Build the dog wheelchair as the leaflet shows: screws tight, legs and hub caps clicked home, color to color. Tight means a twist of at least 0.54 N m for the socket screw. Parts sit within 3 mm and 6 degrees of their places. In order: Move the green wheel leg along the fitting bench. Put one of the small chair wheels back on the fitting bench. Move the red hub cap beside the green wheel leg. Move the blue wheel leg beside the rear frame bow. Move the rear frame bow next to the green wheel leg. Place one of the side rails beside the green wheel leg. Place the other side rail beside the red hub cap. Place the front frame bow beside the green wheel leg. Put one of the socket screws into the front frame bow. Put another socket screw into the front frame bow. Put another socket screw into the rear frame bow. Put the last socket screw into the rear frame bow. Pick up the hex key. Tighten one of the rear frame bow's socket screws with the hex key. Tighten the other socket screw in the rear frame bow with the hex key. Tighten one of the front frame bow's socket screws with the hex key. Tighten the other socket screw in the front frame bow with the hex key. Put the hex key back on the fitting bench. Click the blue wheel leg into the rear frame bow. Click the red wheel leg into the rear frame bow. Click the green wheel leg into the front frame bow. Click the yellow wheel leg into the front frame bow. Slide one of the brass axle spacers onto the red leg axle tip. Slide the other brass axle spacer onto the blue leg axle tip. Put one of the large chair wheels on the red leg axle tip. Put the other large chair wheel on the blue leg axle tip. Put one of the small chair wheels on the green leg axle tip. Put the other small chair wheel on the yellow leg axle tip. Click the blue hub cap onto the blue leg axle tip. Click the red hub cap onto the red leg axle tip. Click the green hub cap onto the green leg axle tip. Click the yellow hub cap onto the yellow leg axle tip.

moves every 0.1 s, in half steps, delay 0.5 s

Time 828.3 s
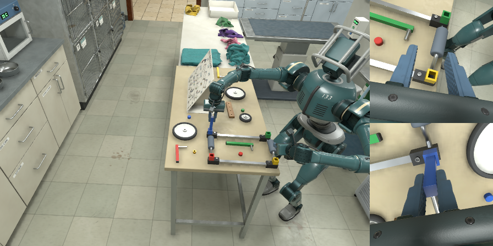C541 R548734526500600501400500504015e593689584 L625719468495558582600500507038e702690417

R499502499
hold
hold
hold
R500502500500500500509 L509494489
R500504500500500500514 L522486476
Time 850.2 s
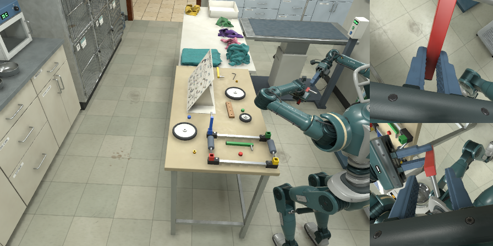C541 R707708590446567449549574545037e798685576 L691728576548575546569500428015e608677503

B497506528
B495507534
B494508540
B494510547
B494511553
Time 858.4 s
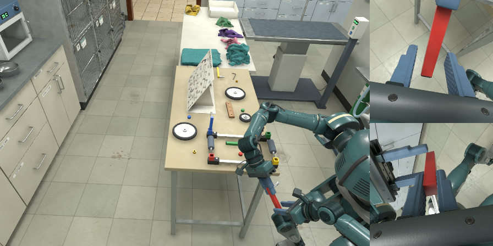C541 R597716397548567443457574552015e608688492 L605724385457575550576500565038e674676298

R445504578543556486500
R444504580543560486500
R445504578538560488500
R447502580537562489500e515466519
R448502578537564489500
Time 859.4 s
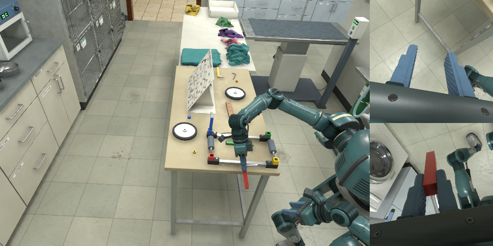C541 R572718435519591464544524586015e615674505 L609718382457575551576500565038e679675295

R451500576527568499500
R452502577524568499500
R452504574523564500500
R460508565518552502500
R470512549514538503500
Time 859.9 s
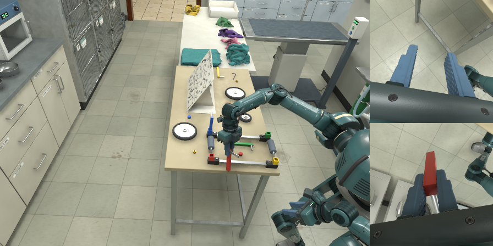C541 R559719454507598481586503551015e617670506 L609719382457575551576500565038e679675295

R481510532508524503500
R491506514
R497502503
hold
hold
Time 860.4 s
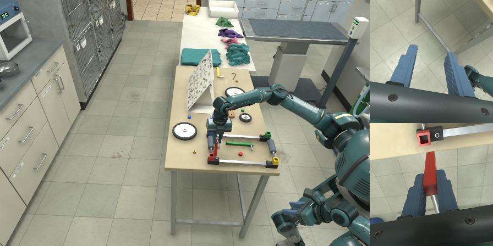C541 R548721472501600498600499501015e616669503 L609719382457575551576500565038e679675295

hold
hold
hold
L500498500
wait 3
R501506504
R504512510
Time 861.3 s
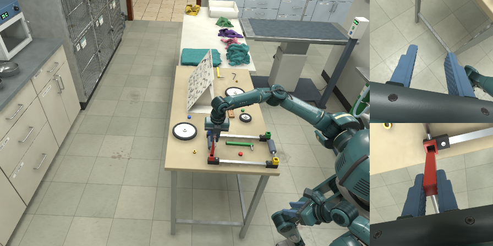C541 R546722474501600500600499497015e616670502 L609719382457575551576500565038e679675295

R503510509e504494504
Re501494499
hold
hold
hold
R500504503
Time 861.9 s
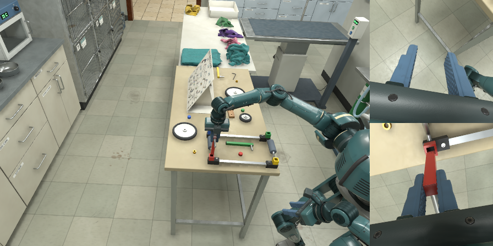C541 R547723475501600500600499497015e616670504 L609718382457575551576500565038e679675295

R499510501
R500512500
R500510500
R501510501
R500512500
R500512500
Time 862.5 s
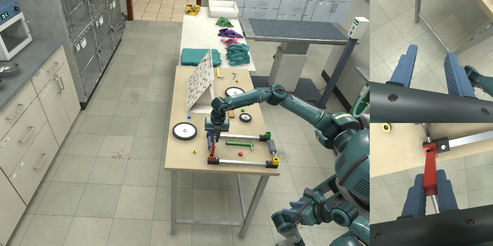C541 R547724475501600500600499497015e616670504 L609718382457575551576500565038e679675295

R500510500
R500510500
R500512500
R500512500
R500510500
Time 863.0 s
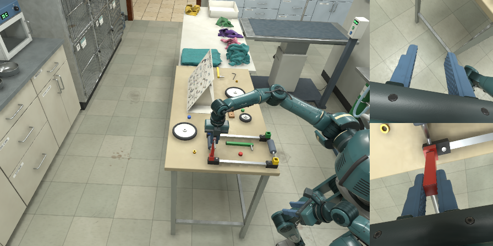C541 R547728475501600500600499497015e616671504 L609718382457575551576500565038e679675295

R500510500
R500510500
R500512500
R500512500
R500512500
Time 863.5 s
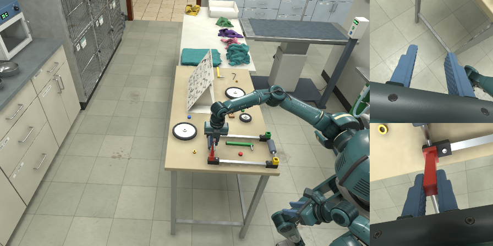C541 R547730476501600499600499497015e616672505 L609718382457575551576500565038e679675295

R500510500
R500514500
R500520500
hold
L499502501
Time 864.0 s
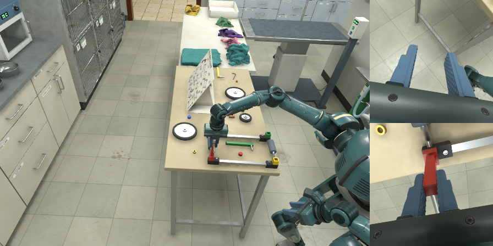C541 R547733476501600499600499497015e615673505 L609718382457575551576500565038e679675295

hold
hold
R499502501
hold
hold
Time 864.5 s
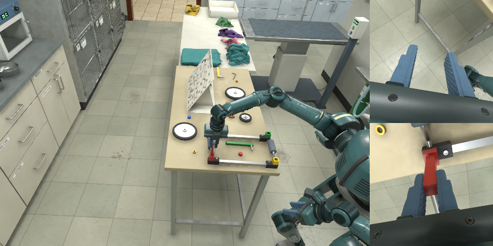C541 R547734475500600500600500497015e615674505 L609718381457575551576500565038e679675295

hold
hold
R500500500
hold
hold
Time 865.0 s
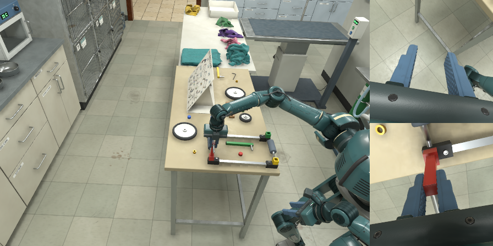C541 R547734475501600500600499497015e615674505 L609718382457575551576500565038e679675295

hold
R501510501500500500506 L496504496491508503500
R501516501500500500510 L490510490481518510500
R501518501 L482516484472528514500
R500506500500500500510 L478520480463538516500
R503496500 L476522476459544518500
R500486500 L475522474457548519500
R500464500 L475522474457550516500
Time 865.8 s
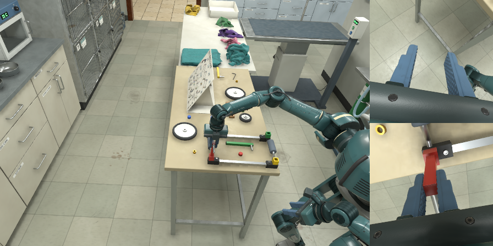C541 R547734475501600500600499497020e615674505 L608719381457576549579504562038e679675296

R501444499 L474524473457552514500
R513430499 L474524473459554509500e473492521
R525424498 L473524476460556508500e473490524
R550434496 L473522476462558507500
R575450494 L475524474463560502500
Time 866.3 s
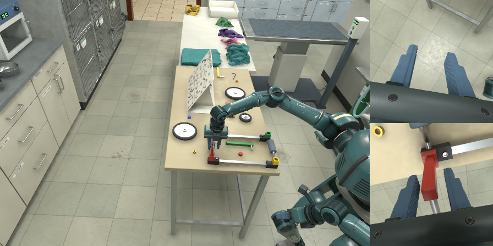C541 R547732476501600500600499497034e616673505 L601725374462586535593535515038e672675299

R596472490 L476522476466560500500
R610492490 L476522476469560497500
R618500489e553502566 L473522476472562494500
R620502489e552506559 L473524476475564491500
R619502490e547514552 L476524476476564490500
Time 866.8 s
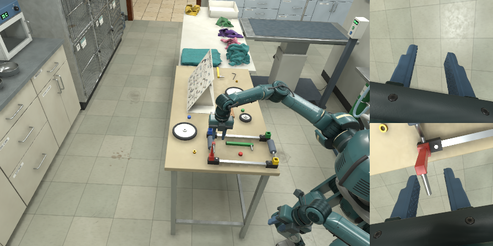C541 R557715474500600500600500497034e622665512 L594732367472594520581534453038e665674305

R613508490e543518544 L476524476479564487500
R592526491 L478520477483560486500
R567544494 L480518480487554487500
R541546496 L485514487490542490500
R525540498 L490510490493528493500
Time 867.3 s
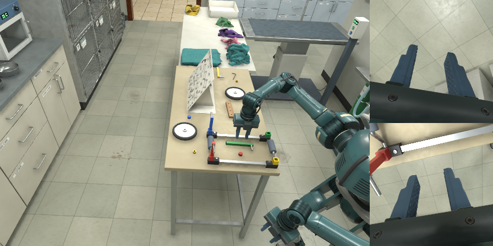C541 R585714472500600500600500497034e636667529 L588737361485598509547515413038e656677313

R513522499 L494504494496514496500
hold
R500500500
hold
B499500500
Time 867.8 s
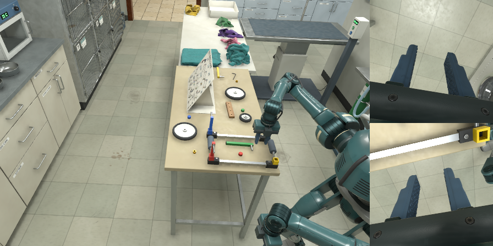C541 R604722470501600500600499497034e642672535 L583742356499600500502500400038e650680321

B491503500
R500500500 B476507500
L504498499 B463511500
B457513500
B462512500
B475508500
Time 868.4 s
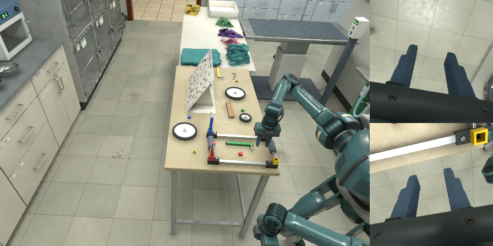C541 R606724470501600500600499497034e643673535 L584742355501600499498499400038e650680321

hold
B500498500
B502495500
B500493500
B499491500
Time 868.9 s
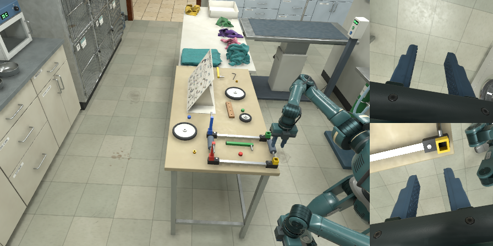C541 R627723469501600500600499497034e663673535 L605742355500600499498499400038e670680321

B499489500
B498486499
B498484499
B498482500
B498480500
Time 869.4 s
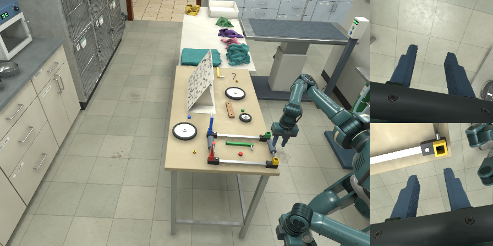C541 R626723472501600500600499497034e662673537 L603742358501600499498499400038e670680323

B497478500
B497476499
B497474499
B497472499
B497470500
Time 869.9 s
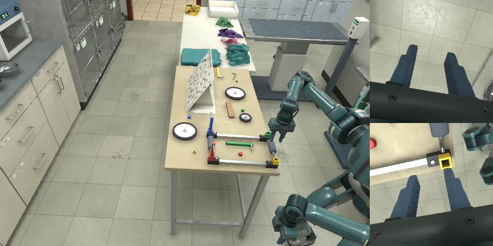C541 R624723481501600500600499497034e661673546 L602742366501600499498499400038e668680332

B497469500
B497468500
B496466499
B496464499
B496464499
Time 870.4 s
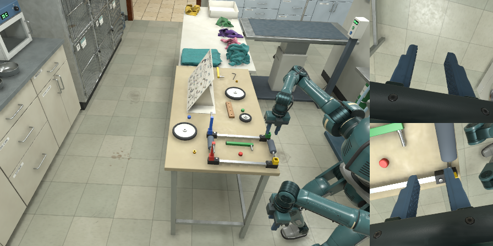C541 R622723497501600500600499497034e659673561 L599742383501600499498499400038e665680347

B496463499
B496462499
B496461500
B496460500
B495460499
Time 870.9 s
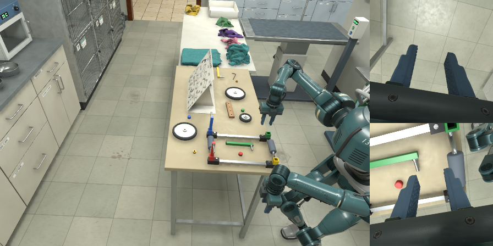C541 R619724517501600500600499496034e656673580 L596742402501600499497499400038e662680366

B495459499
B495460499
B496460499
B496460499
B496460499
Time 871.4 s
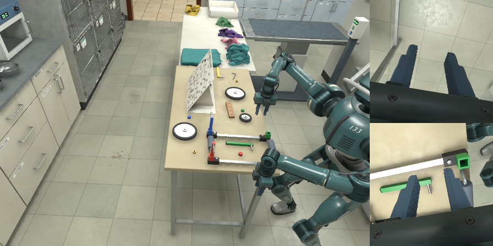C541 R616723536501600500600499496034e653673601 L593742421501600499497499400038e659680387

B496460499
B496461500
B496462500
B496463499
B496463499
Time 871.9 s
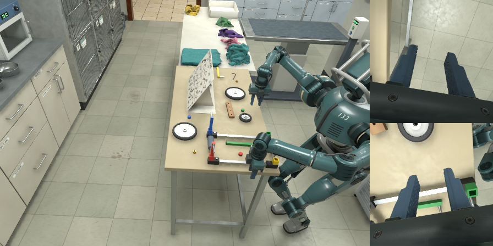C541 R613723558501600500600499496034e651673623 L590742444501600499497499400038e655680409

B496464499
B496465499
B496467499
B497469500
B497471500
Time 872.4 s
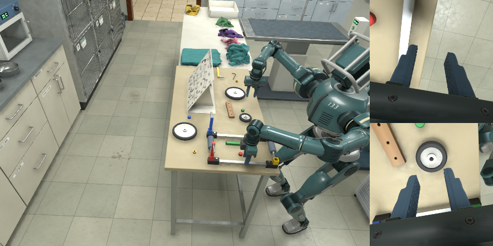C541 R610723579501600500600499495034e648673643 L587742465501600499496499400038e652680430

B497472500
B497474499
B497476499
B497478500
B498479500
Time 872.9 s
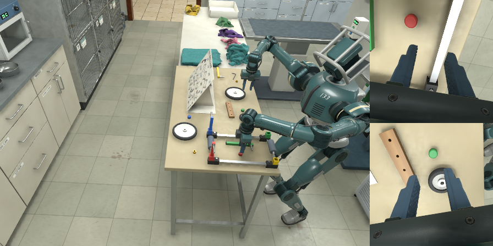C541 R608723597501600500600499495034e645673661 L584742482501600499496499400038e649680447

B498482500
B499484499
B499486499
B499488500
B499491500
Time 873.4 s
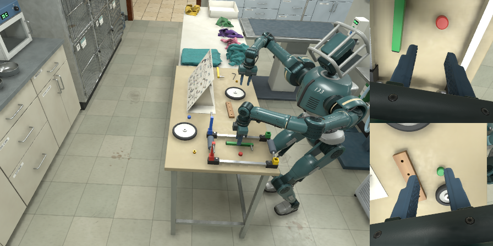C541 R606723610501600500600499495034e644673674 L582742495501600499496499400038e648680460

B499494500
B499496500
hold
hold
hold
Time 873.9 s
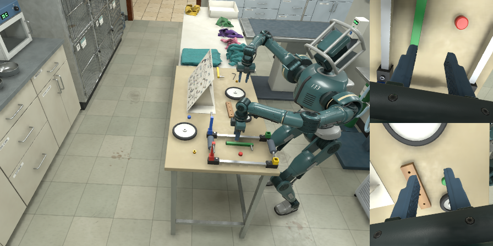C541 R605723617501600500600499495034e643673681 L581742503501600499496499400038e646680467

L497500511
L494500523
L493500527500502500500
L494500523
L497500511
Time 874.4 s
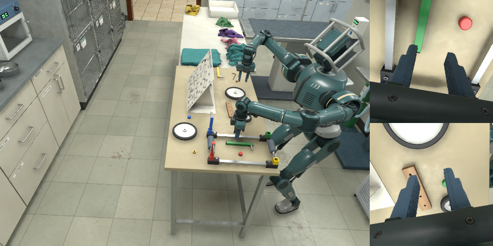C541 R605723618501600500600499495034e643673682 L581742504501600499496499400038e646680468

L499500504
hold
hold
L500526500
L500550500
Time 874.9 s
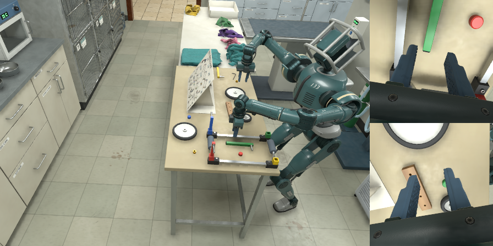C541 R605723618501600500600499495034e643673682 L579742509501600499495499400038e644681472

L500560500501500499500
L500558500
L500552500
L500544500
L500540500
L500534500
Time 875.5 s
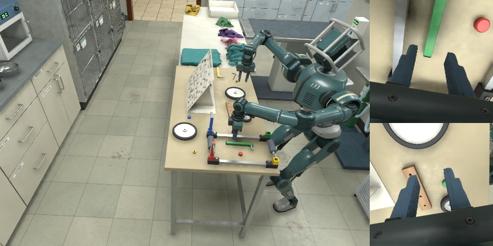C541 R605723618501600500600499495034e643673682 L579751509501600500495500400038e643685472

L500520500
L500506500
hold
L500500500500500500462
hold
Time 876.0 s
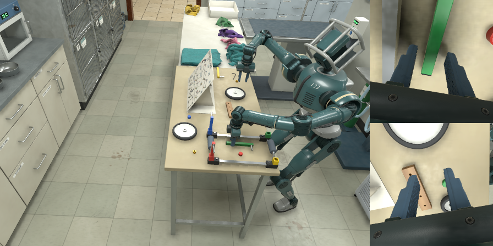C541 R605723618501600500600499495034e643673682 L579763509501600500495500400038e643691473

hold
hold
hold
hold
hold
hold
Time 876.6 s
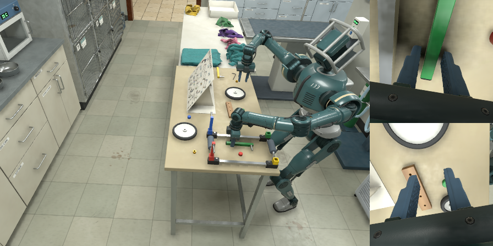C541 R605723618501600500600499495034e643673682 L579764509501600500495500400019e642692473

R500494489500492503500 L500478500
R502488473497480506500 L501456501503498500500
R503482458496470510500 L507448507509490497500
R504476446494462511500 L517454517516478490500
R502470436491454514500 L526458527524464485500
R504468429490448515503 L533462534531452481500
R505466425490446515500 L538462539536448476500e522500468
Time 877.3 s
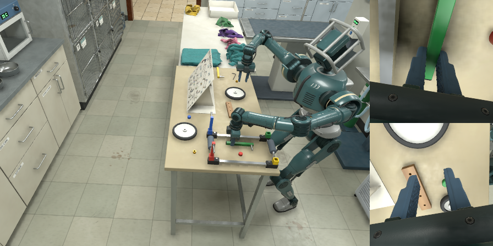C541 R605723616500600499600500499034e642672681 L579760509501600500495500400015e643690472

R505466425488446517500e485474473 L538464542536448474500e520502469
R505466425486448517500e486476477 L538462542533448471500
R508464425484448515500e483482477 L538460542533450468500
R508466425483448514500e483490477 L538462539530452465500
R507466424481450515500 L536460537529452461500
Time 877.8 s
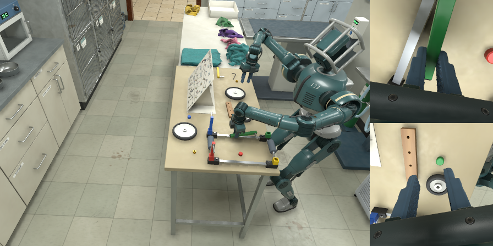C541 R606715600489599490591514538037e637666675 L586749516509597522527519406015e647688466

R508464422479452518500 L536458537527452459500
R510464424477452517500 L536458540526454458500
R508468434479458515500 L535462536523460458500
R506472444481464512500 L531464532520466461500
R505480456484474510500 L522472523516474471500
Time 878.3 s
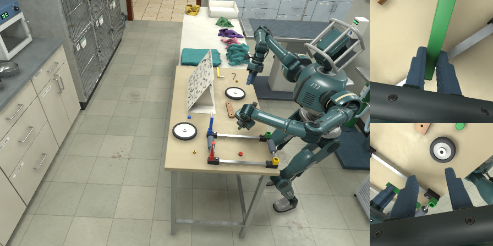C541 R608706580485594470560533573037e633661668 L596739527516582555573528438015e652690458

R503486469489484506500 L515482516510482479500
R502492484494492503500 L508490509506490489500
hold
hold
R501500501500500500500
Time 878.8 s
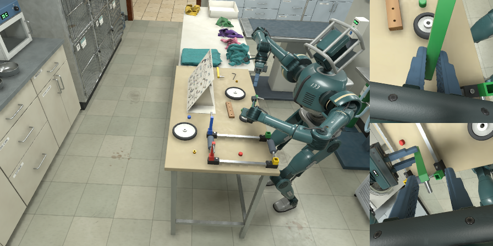C541 R610697562488584448523554581037e628662663 L604728536517561577597505475015e658692452

R500504500
R497516489
R496528479501500499500
R495532474e488494479
R495532477
R496528482
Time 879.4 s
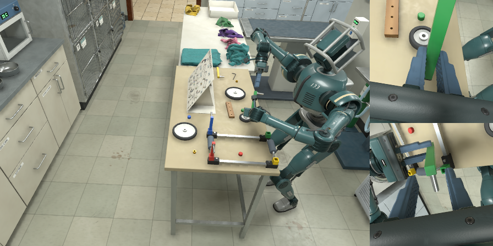C541 R610696559490582444517557580037e627662663 L606726538515557581598499482015e659692451

R497526483
R499516490
hold
hold
R500498500500500500463
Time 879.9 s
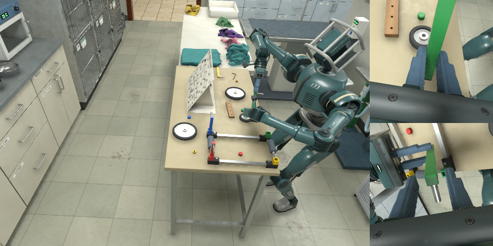C541 R609703554490583444517556581037e624662658 L606726538515557581598499481015e659692451

hold
hold
hold
hold
hold
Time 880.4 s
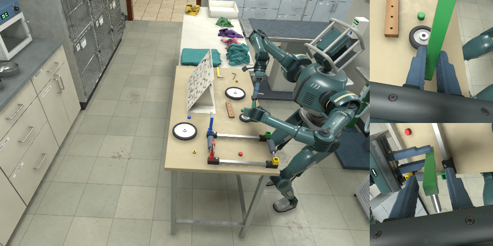C541 R609706552490583444518556581037e623663657 L606726538516557581598499481015e659692451

hold
hold
L500500500500500500508
hold
L500500500500500500512
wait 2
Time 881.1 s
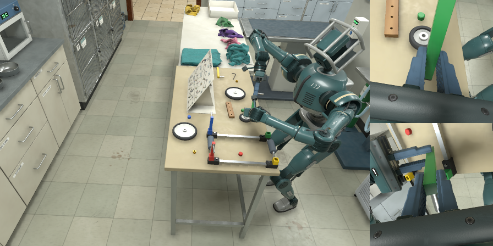C541 R609706552490582444517557581015e623663657 L606726538516557581598499481015e659692451

hold
L500500500500500500511
L500498497
L496490484
L492476466
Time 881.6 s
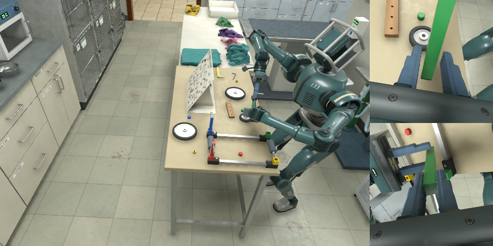C541 R609706552490583444517556581015e623663657 L606726538516557581598499481027e659692451

R503500494503494503500 L491468456e514478489
R510502485510484507500 L493468459e513478490
R520502475517470514500 L496480470e510490493
R526502466522456520500 L497492486e501500499
R530502462527446524500
